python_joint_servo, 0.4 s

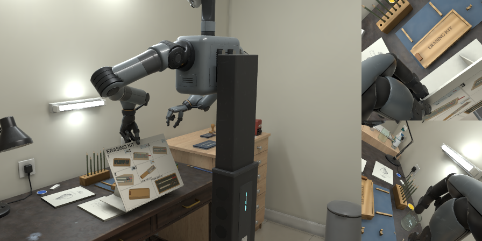R joints 32 83 -82 107 12 22 39, 459 -215 286, 18 32 -93, 42 83 37, 17, tips 17 23 123, 26 70 125, 6 44 75, -13 41 66. L joints 17 73 -58 138 48 -77 69, 311 196 279, -60 0 -80, -80 -1 60, 0, tips 16 -38 123, 24 -51 125, 6 -52 124, -14 -42 57. Torso joints 896. Base. Camera -901 1301 696, 64 -75 -19, -76 -65 0
right.servo_j([0.554, 1.456, -1.427, 1.874, 0.207, 0.384, 0.685])
right.gripper.move(0.017)
right.move_thumb(0.017, 0.023, 0.123)
right.move_index(0.026, 0.070, 0.125)
right.move_middle(0.006, 0.044, 0.075)
right.move_ring(-0.013, 0.041, 0.066)
left.servo_j([0.297, 1.268, -1.012, 2.408, 0.829, -1.351, 1.208])
left.gripper.move(0.000)
left.move_thumb(0.016, -0.038, 0.123)
left.move_index(0.024, -0.051, 0.125)
left.move_middle(0.006, -0.052, 0.124)
left.move_ring(-0.014, -0.042, 0.057)
torso.move(0.896)
base.move(0.000, 0.000, 0.000)

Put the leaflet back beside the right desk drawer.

right.servo_j([0.552, 1.453, -1.426, 1.870, 0.208, 0.386, 0.682])
right.move_thumb(0.017, 0.024, 0.124)
right.move_ring(-0.013, 0.041, 0.067)
left.servo_j([0.398, 0.994, -1.123, 2.349, 0.739, -1.522, 1.351])
left.move_thumb(0.023, -0.073, 0.104)
left.move_index(0.022, -0.030, 0.114)
left.move_middle(0.006, -0.038, 0.116)
left.move_ring(-0.013, -0.042, 0.057)
torso.move(0.897)
